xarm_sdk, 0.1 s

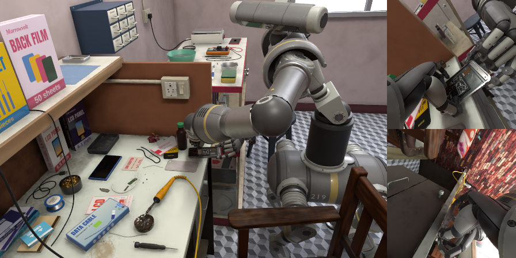R 479 241 757, 94 15 -31, -16 99 0, 40, tips 13 4 104, 13 74 105, 5 38 54, -8 36 49, -18 35 44. L 543 247 757, 0 0 -100, -15 99 0, 30, tips 13 -10 91, 13 -69 91, 5 -36 62, -8 -33 55, -18 -33 50. Camera 370 1133 1386, 19 -84 -50, -98 -19 -6
right.set_servo_cartesian([478.6, 240.7, 756.6, 179.8, 72.0, -170.9])
right.set_gripper_position(417)
right.move_thumb(13.1, 3.8, 104.3)
right.move_index(12.9, 74.0, 104.9)
right.move_middle(5.1, 37.8, 54.5)
right.move_ring(-8.2, 35.7, 48.6)
right.move_little(-17.8, 34.8, 44.2)
left.set_servo_cartesian([542.5, 247.0, 757.5, -179.7, 0.1, -171.2])
left.set_gripper_position(317)
left.move_thumb(12.9, -9.8, 90.9)
left.move_index(12.8, -68.6, 91.4)
left.move_middle(5.4, -36.3, 62.5)
left.move_ring(-7.9, -33.4, 55.4)
left.move_little(-18.3, -32.7, 49.8)

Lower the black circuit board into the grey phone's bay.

right.set_servo_cartesian([478.4, 240.6, 756.6, 179.8, 72.0, -170.9])
right.set_gripper_position(257)
right.move_thumb(13.5, 11.7, 104.4)
right.move_index(13.3, 65.4, 105.0)
right.move_middle(5.1, 37.9, 54.4)
right.move_ring(-8.3, 35.0, 48.1)
right.move_little(-16.9, 34.0, 44.9)
left.set_servo_cartesian([541.4, 247.2, 759.7, -178.2, -0.3, -171.1])
left.set_gripper_position(320)
left.move_thumb(13.0, -9.8, 90.9)
left.move_index(12.6, -68.9, 91.3)
left.move_middle(5.4, -36.4, 62.9)
left.move_ring(-7.9, -33.4, 55.5)
left.move_little(-18.0, -32.8, 49.3)
